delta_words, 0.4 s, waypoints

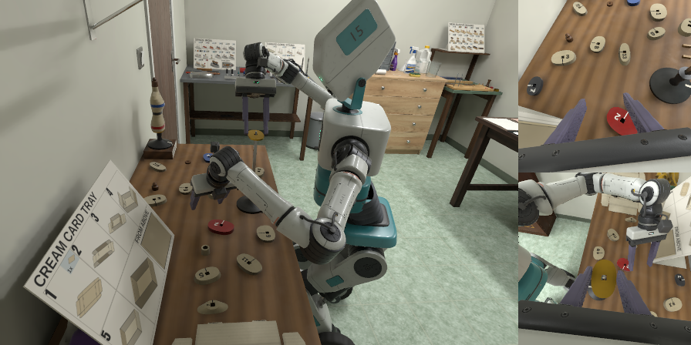R 15 377 959, 7 83 -55, -99 0 -12, 51. L -128 578 833, -26 83 49, 88 0 47, 77. Base. Camera 667, 3 48 88, 100 -7 0

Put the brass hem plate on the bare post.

R down 11 close 10 L up 1
